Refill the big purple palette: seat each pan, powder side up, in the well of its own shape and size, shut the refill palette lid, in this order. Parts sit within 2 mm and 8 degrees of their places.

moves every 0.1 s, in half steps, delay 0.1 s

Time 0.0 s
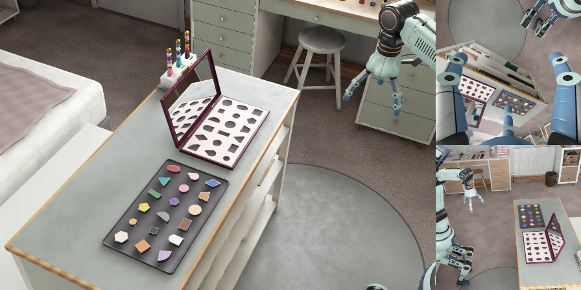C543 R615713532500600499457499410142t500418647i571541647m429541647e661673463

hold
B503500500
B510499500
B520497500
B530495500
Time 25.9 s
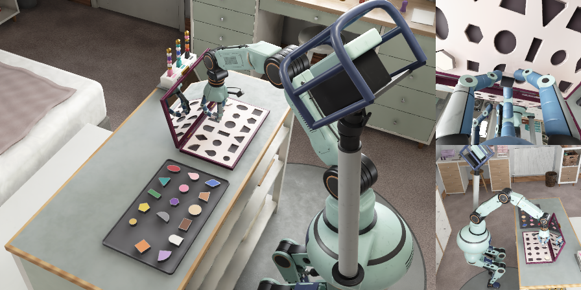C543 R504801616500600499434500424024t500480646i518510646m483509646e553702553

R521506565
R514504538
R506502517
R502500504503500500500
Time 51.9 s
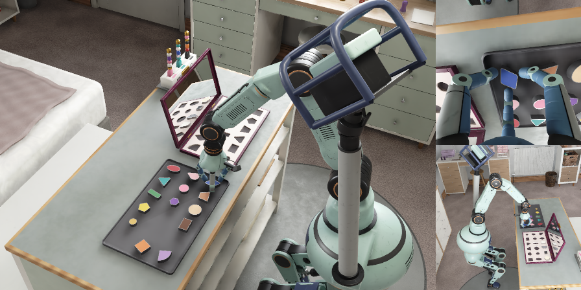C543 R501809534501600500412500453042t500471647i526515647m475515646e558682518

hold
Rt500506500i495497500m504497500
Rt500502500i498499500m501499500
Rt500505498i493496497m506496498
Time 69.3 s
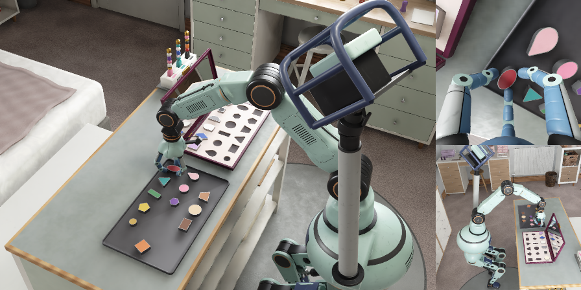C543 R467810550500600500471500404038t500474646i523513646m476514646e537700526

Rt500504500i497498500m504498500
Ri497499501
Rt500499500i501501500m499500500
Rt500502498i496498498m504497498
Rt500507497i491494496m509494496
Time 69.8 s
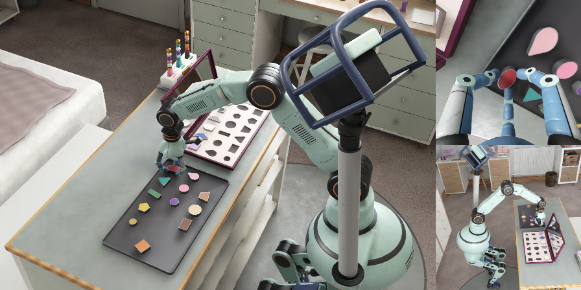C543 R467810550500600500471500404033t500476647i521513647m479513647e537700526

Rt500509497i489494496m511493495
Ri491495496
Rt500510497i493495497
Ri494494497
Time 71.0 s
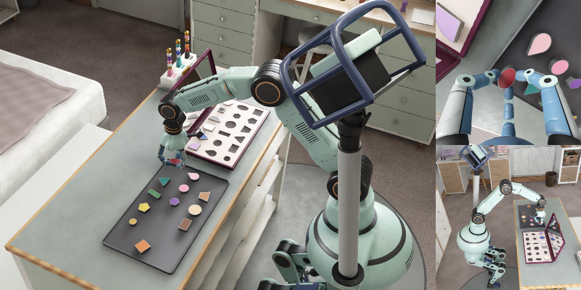C543 R469803553500600500470500405028t500476646i518511645m482512645e541697526

R564490589501506499500
R567494595500508500500t500509496m506491496
R569498596499508499500
R570498597501506499500
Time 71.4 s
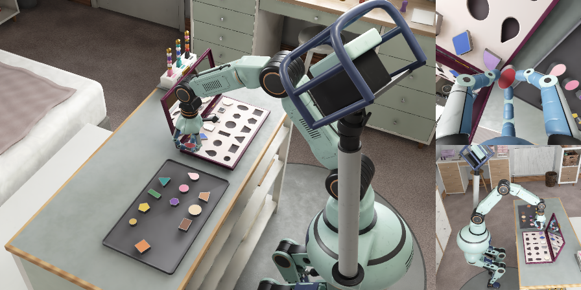C543 R482800571499600500465500406028t500476646i518511645m481511645e547693532

R569500596501506499500
R570500594501508499500
R567500595501508499500t500511496i496493498m506492497
R567500595501508499500
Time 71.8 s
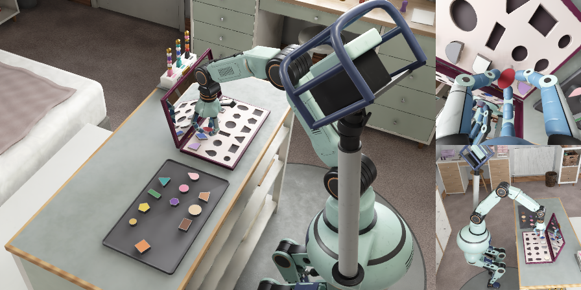C543 R498800593500600500460500408028t500476646i518511645m481510645e553694540

R569500593501506499500
R569500596501506499500
R569502596500508500500
R566504593500508500500
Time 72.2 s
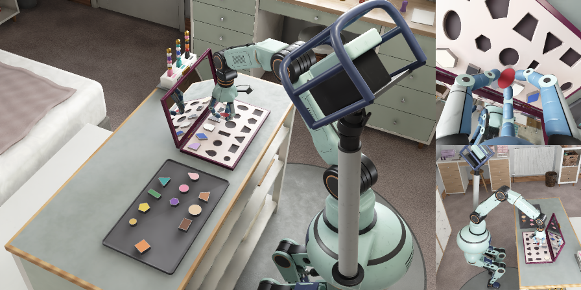C543 R513800614500600500455500411028t500476646i518510645m481510645e557697550

R560504585501506499500
R553506572503506500500
R538506550
R522504529501502499500
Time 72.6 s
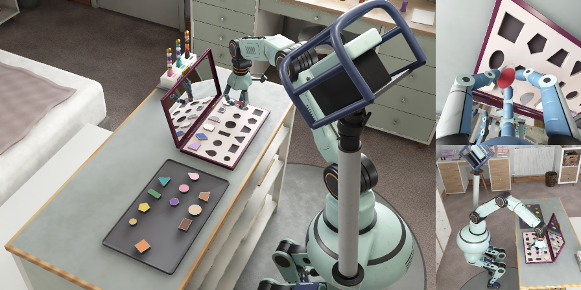C543 R526801633500600500450500413028t500476646i518510645m481510645e561703560

R509502514
Ri497494498m505492497
hold
hold
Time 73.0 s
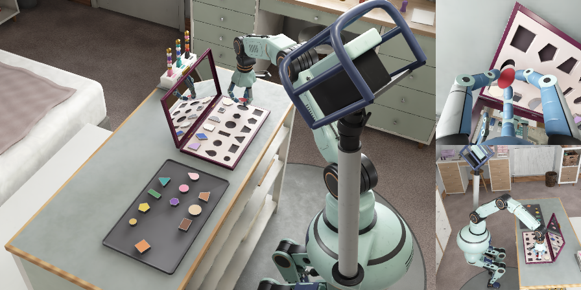C543 R529802637500600500450500414028t500476646i518510645m481510645e562705563

R499508499500502500500
R499518499500504500500
R499522499500504500500
R499522499
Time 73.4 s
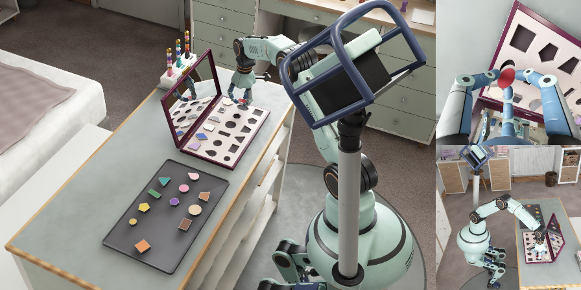C543 R529803636500600500448500414028t500476646i518510645m481510645e562706563

R500520500
R501516499
R501510499
R500508500
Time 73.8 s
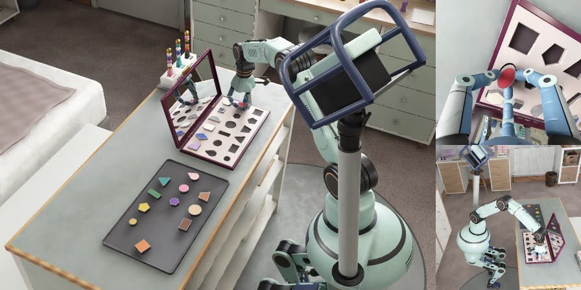C543 R529808636500600500448500415028t500476646i518510645m481510645e561707564

hold
hold
hold
Rt500506498i499497499m502496499
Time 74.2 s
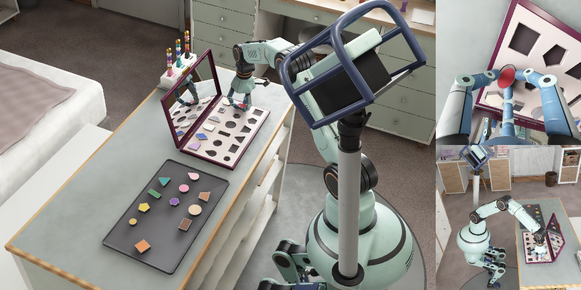C543 R529809636501600500448501415028t500476646i518510645m481510645e561707564

Rt500499500i499500500m501500500
Rt500498500i502501500m498501500
Rt500497500i503501500m497501500
hold
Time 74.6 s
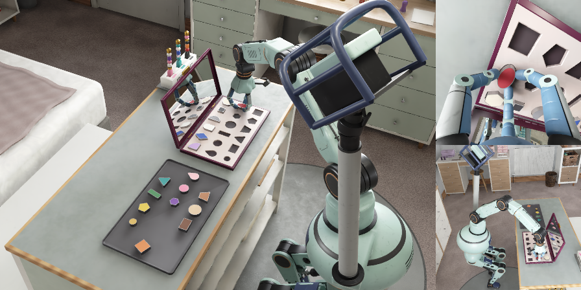C543 R529809636501600500448501415032t500474646i519511646m480512646e561707564

hold
R500492500
R500478500
R496468493500502500500t500502500i498500500m502499500
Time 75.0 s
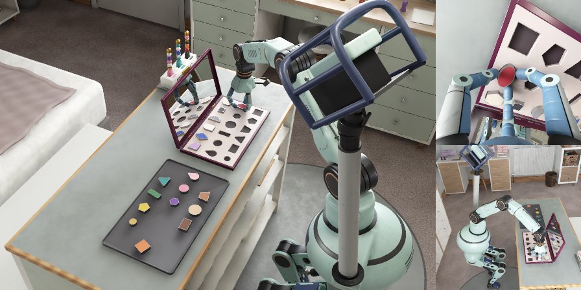C543 R529807636500600500448500415035t500472646i521512646m479512646e561707564

R490468479500504500500t500506498i494497498m507497498
R478474454500508500500t500502500i499500500m501500500
R464478424499512501500i503502501m497502501
R454484404499516501500t500498501
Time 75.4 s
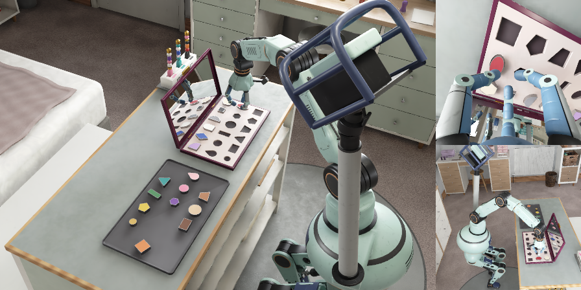C543 R525801629500600500444500417029t500476646i519511645m482511645e561702559

R449492394500518500500
R446498391500518500500
R448498392499518501500
R449500391497518500500
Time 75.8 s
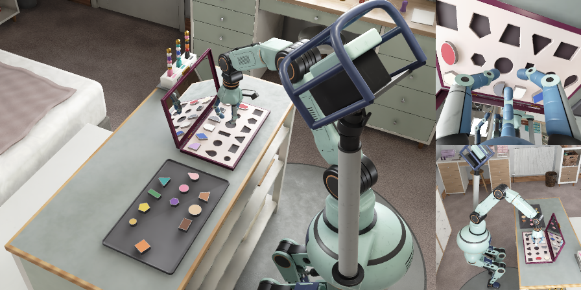C543 R514799605500600501433501426035t500474646i522513646m478513646e559693546

R448500392497518500500
R446500391499518501500
R446500391499518501500
R448500390499518501500
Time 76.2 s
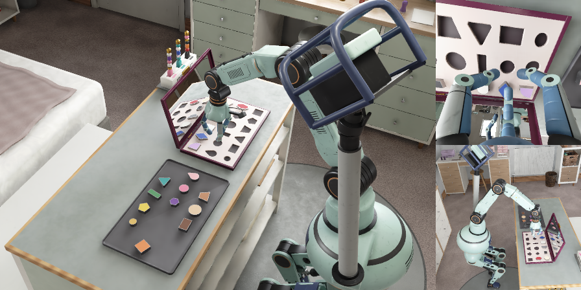C543 R503799581500600501423500436035t500474646i522513646m478513646e558688534

R446500391499520501500
R446500391497520500500
R448500392497518500500
R448500392499518501500
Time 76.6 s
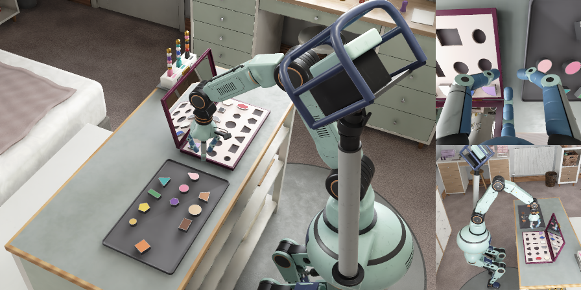C543 R491799557500600501415501448035t500474646i522513646m478513646e555686525

R449500391499518501500
R449502391497518500500
R447504394497518500500
R448508398499518501500
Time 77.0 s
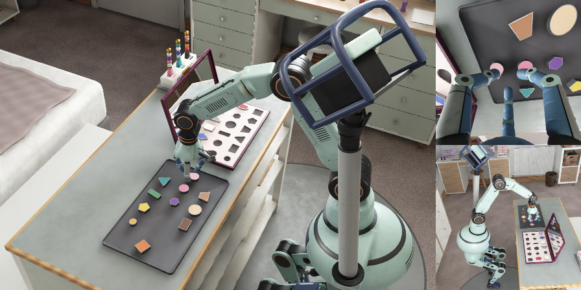C543 R480799533501600501408501460035t500474646i522513646m478513646e551687518

R455510408499516501500
R466510429499512501500
R478508454499508501500
R488506475499504501500
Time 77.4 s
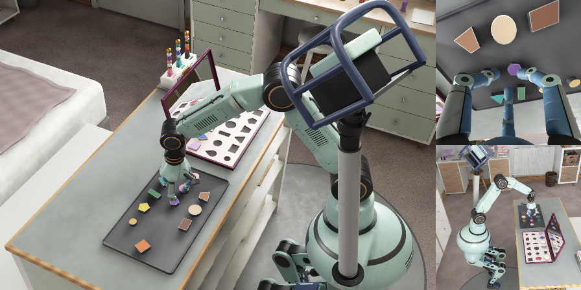C543 R471802515500600501405501470035t500474646i522513646m478513646e544690512

hold
hold
hold
hold
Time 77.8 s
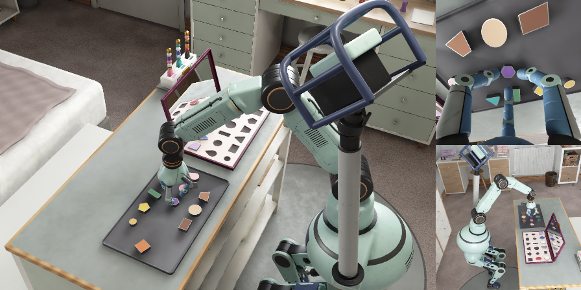C543 R470802513500600500404500471035t500474646i522513646m478513646e543691511

R500510500500502500500
R499522501
R499530501
R500530500
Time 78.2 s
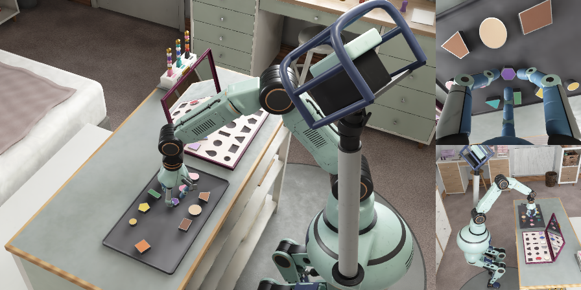C543 R470805513500600500404500472035t500474646i522513646m478513646e542692511

R500524500
R500516500
hold
R500502500
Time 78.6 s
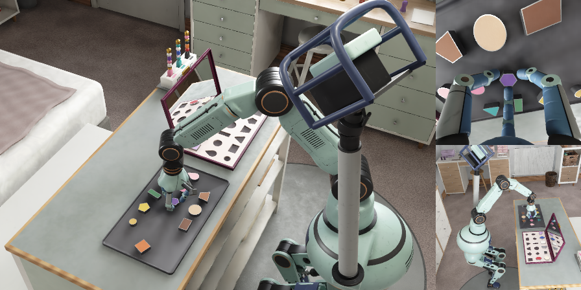C543 R470810513500600500404500472035t500474646i522513646m478513646e540694511

Rt500505500i496498500m504497500
Rt500503500i499499500m501499500
Rt500504499i495497498m506497498
Rt500504500i497498500m504498500
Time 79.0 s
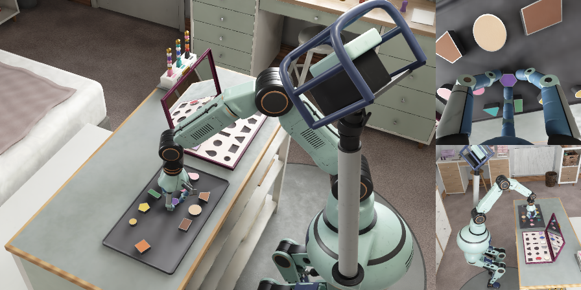C543 R470810513500600500404500472030t500478646i520512646m480511646e540694511

hold
Rt500499500i501501500m499500500
Rt500502499i496498498m504497498
Rt500506496i491495495m509495495
Rt500509496i489494495m511494495
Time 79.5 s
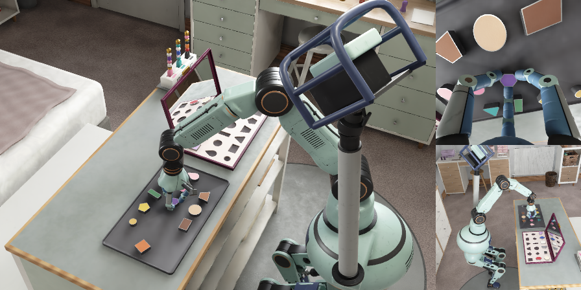C543 R470810513500600500404500472026t500479646i518511646m482510646e540694511

hold
Rt500507497i491494496
hold
hold
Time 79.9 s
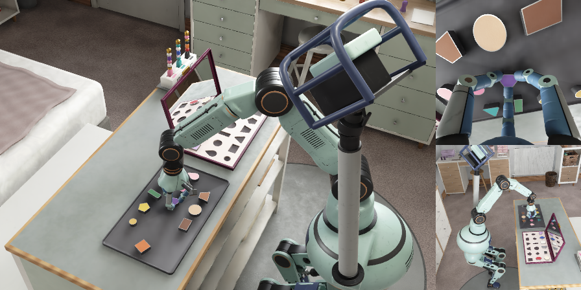C543 R470810513500600500404500472023t500480645i517510645m484509645e540694511

R500482500
R503466503
R507464515
R516470532500498500500
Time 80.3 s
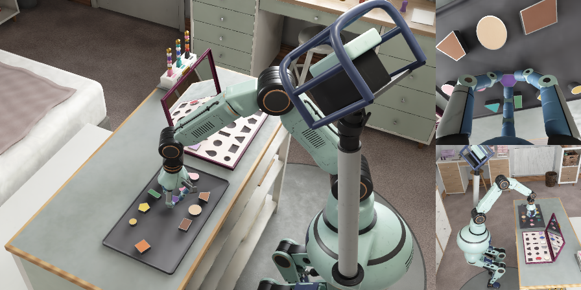C543 R470806513500600500404500472023t500480645i517510645m484509645e542692511

R530476562499496499500
R542484587499494499500
R549490602500492500500
R552494605501490499500
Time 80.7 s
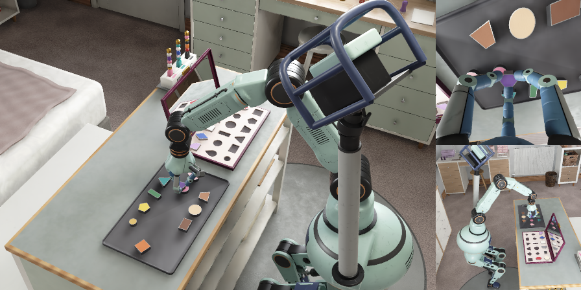C543 R476801526500600500405500469023t500480645i517510645m484510645e548688515

R554496609501490499500
R554500609501492499500
R552500610503492500500
R552500608503490500500
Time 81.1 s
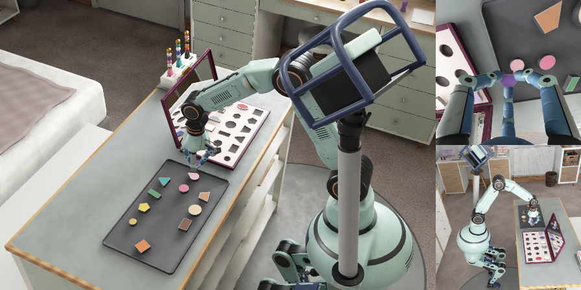C543 R488800550500600499407500462023t500480645i517510645m484509645e553686523

R554502609501490499500
R554502609501492499500
R552500608501492499500
R552498608501492499500
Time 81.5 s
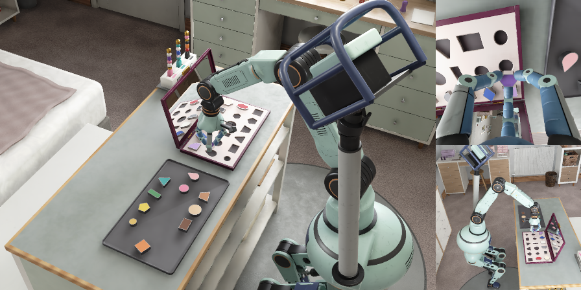C543 R500800574500600499410499456023t500480645i517510645m484509645e557687531

R552500610501492499500
R554500609501490499500
R554502609503490500500
R551504606503492500500
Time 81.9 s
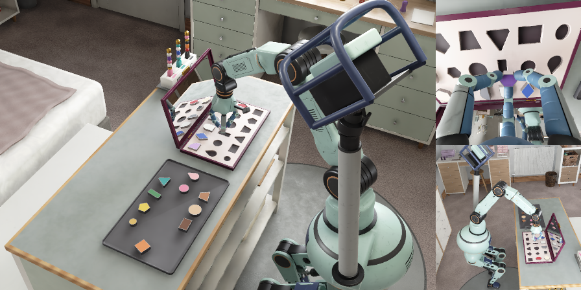C543 R511800598500600499414500450023t500480645i517510645m484509645e558691541

R548506598501492499500
R539508581501494499500
R527506559503496500500
R516504535
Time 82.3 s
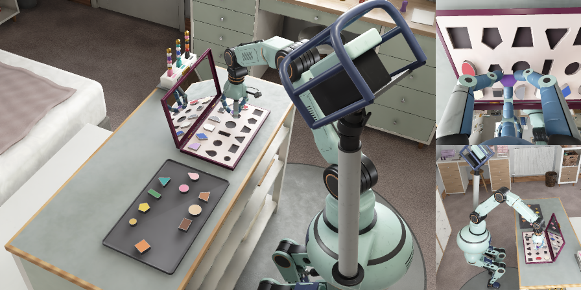C543 R522801620500600499417500445023t500480645i517510645m484509645e560697553

R507502515
hold
hold
hold
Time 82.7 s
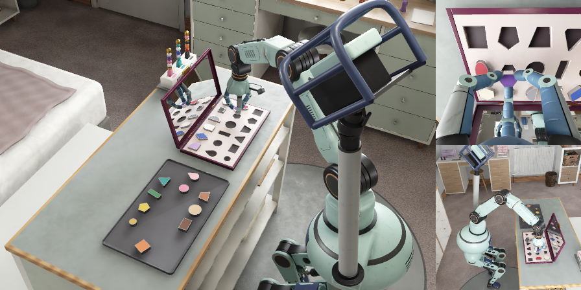C543 R524802624500600500417500444023t500480645i517510645m484509645e561699555

R499506499
R499514499
R500520500
R500520500
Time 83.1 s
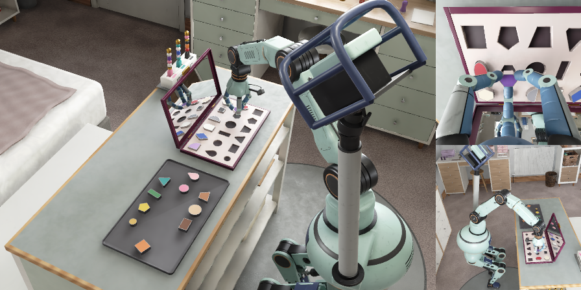C543 R524803624500600501417500444023t500480645i517510645m484509645e560699556

R499518499
R499516499i490495495
R500512500
R500508500
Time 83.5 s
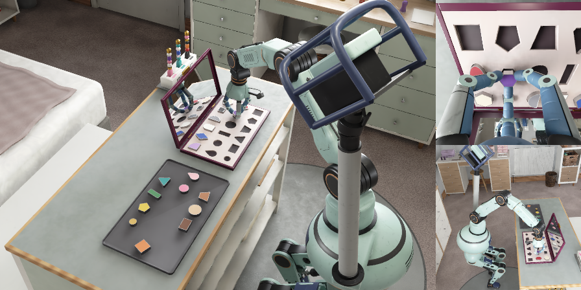C543 R524808624500600500417500444023t500480645i517510645m484509645e560701557

R500504500
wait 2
Rt500503499i495497498m505497498
Rt500499500i499500500m501500500
Rt500498500i502501500m498501500
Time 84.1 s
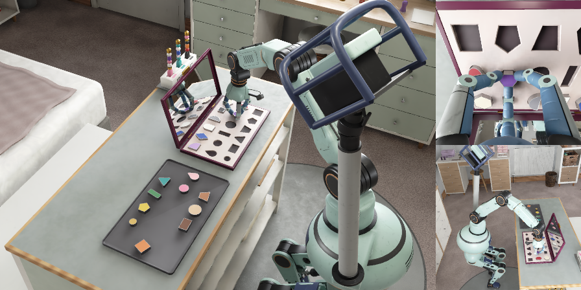C543 R524809624500600500417500444024t500480646i517510645m483509646e559701557

hold
hold
hold
R500492500m499501500
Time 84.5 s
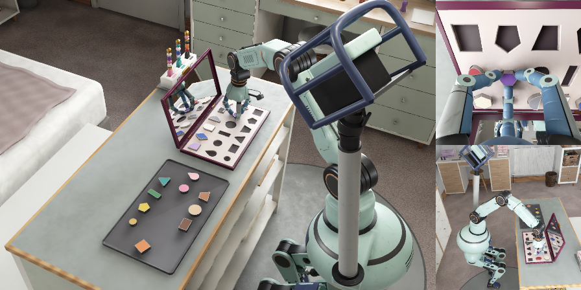C543 R524809624500600500417500444027t500478646i519511645m482510646e559701557

R500478500t500498501i501501501m498501501
R497468492t500490501i509505501m491506501
R494468478t500490501i509505501m491505501
R486472451i507504501m493504500
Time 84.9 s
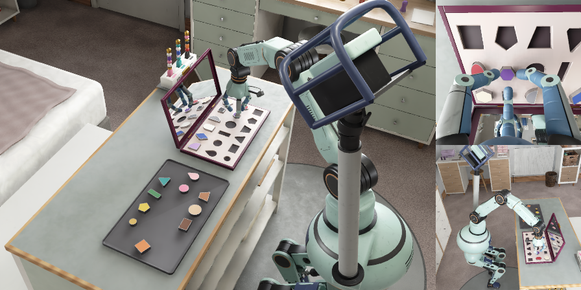C543 R523804623500600501417500444039t500472646i523514646m477514646e560700556

R475478419497498500500t500497500
R468486398
R465492386500498500500
R465496386500496500500
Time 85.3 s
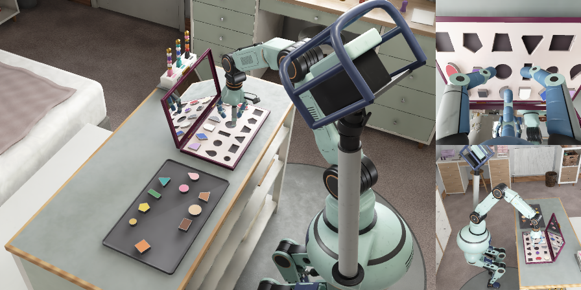C543 R517799604500600500418500443049t500467647i528516647m472516646e560692545

R465498383
R463500382497498500500
R465500383
R463500385499498501500
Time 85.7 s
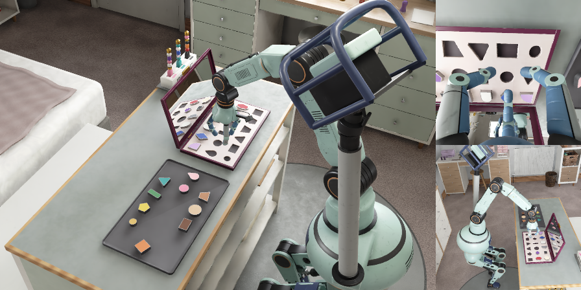C543 R510799578500600500419500442049t500467647i528516647m472516646e561685532

R463500385499496501500
R465500383
R465500383497498500500
R465500383497498500500
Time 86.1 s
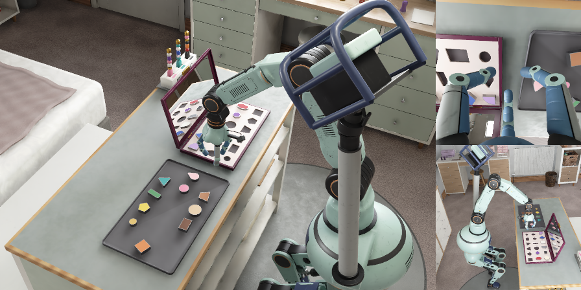C543 R502799552500600501420500440049t500467647i528516647m472516646e562681522

R463500385497496500500
R462502384
R462504384
R465508389499498501500
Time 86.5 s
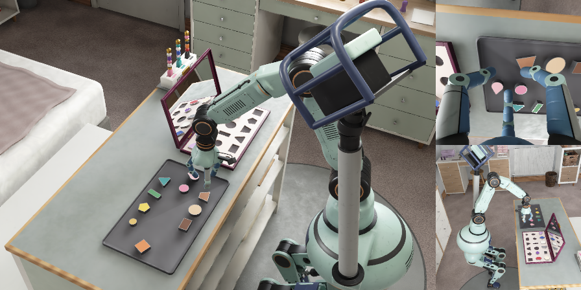C543 R494799527500600500421500438049t500467647i528516647m472516646e561680515

R468510400
R476510424497498500500
R483510451
R492508473
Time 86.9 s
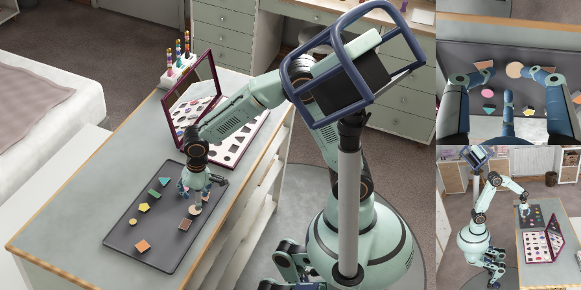C543 R488801507500600500422500437049t500467647i528516647m472516646e556682509

hold
hold
hold
R497510500
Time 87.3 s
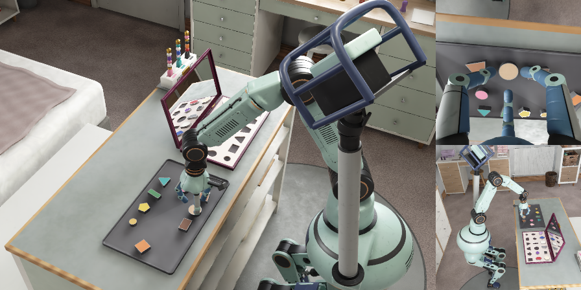C543 R487802505500600500422500437049t500467647i528516647m472516646e554683508

R499522499
R499530499
R500530500
R500524500
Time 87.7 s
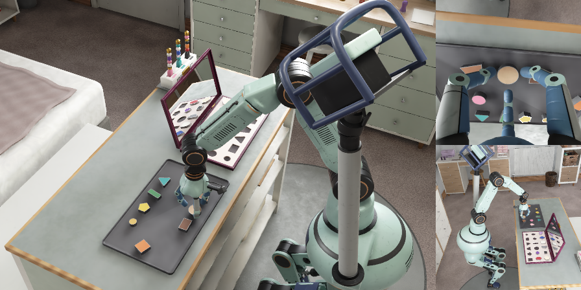C543 R487807505500600500422500437049t500467647i528516647m472516646e552684508

R500518500
hold
R500502500
Rt500506500i495497500m505497500
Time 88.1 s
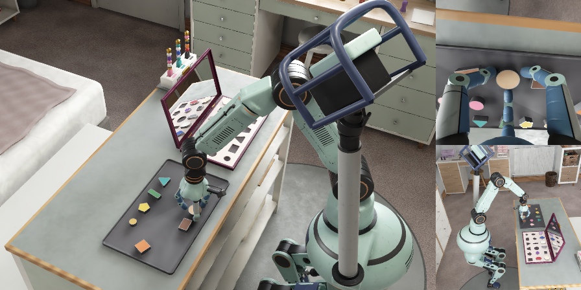C543 R487810505500600500422500437049t500467647i528516647m472516646e550686508

Rt500501500i498499500m501499500
Rt500505499i494496498m506497499
Rt500505500i496497500m504498500
Rt500504500
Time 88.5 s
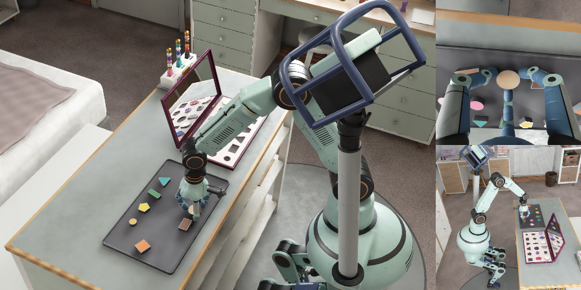C543 R487810505500600500422500437040t500471646i524514646m476514646e550686508

Rt500501500i499500500m501499500
Rt500504498i494497497m506496497
Rt500508497i489494495m511494495
Rt500509496i488493495m512493495
Ri489494496m511494496
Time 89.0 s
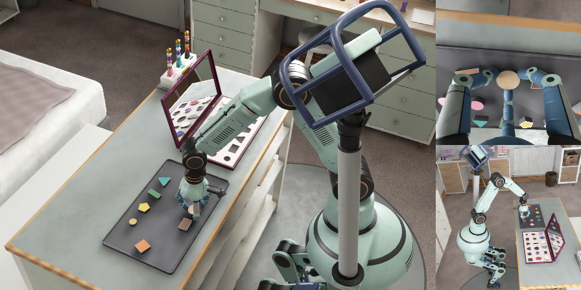C543 R487810505500600500422500437037t500473646i523513646m477513646e550686508

hold
hold
R500482500
R501466501
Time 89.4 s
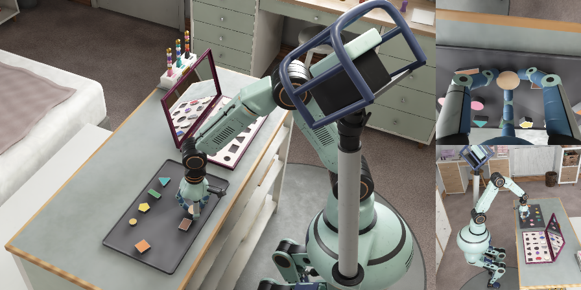C543 R487810505500600500422500437037t500473646i522513646m477513646e550686508

R505464515
R511470535
R520476566500502500500
R528482593501504499500
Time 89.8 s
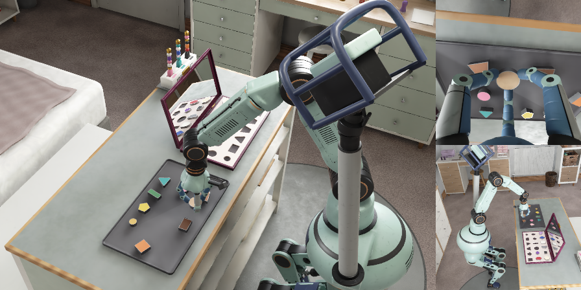C543 R488803508500600499422499437037t500473646i522513646m477513646e555683510

R531490610501506499500
R533494617500506500500
R534498618501506501500
R534500618503506500500
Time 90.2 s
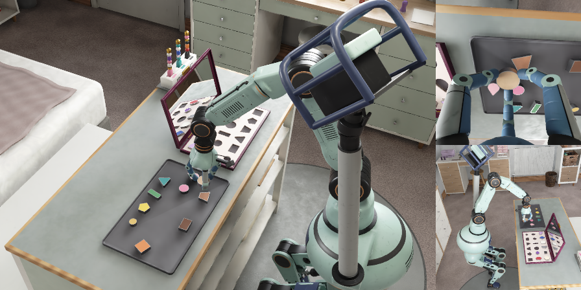C543 R494800531500600499420499440037t500473646i522513646m477513646e560681516

R533500617501506499500
R534500618501506499500
R535502619
R534500618503506500500
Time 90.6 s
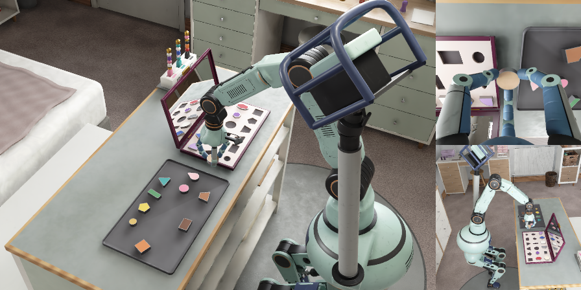C543 R502800557500600499417499444036t500473646i522513646m477513646e561682523

R533500617503506500500
R534500618501506499500
R534502618501506499500
R531504615503506500500i490493495
